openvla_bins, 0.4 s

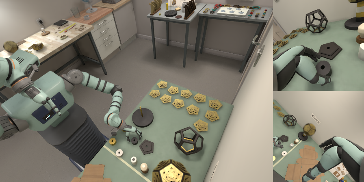R -333 69 597, 16 67 73, 79 35 -50, 61, tips 13 -11 103, 13 89 104, 5 37 62. L -12 307 957, 23 90 37, -97 25 -1, 56, tips 13 -5 104, 18 -74 105, 3 -74 105. Base. Camera 927, -16 -67 -73

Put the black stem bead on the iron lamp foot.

128 128 128 128 128 128 192 128 128 128 128 128 128 128 128 128 130 135 131 128 128 128 165 128 125 128 128 130 128 128 131 128 128 128 128
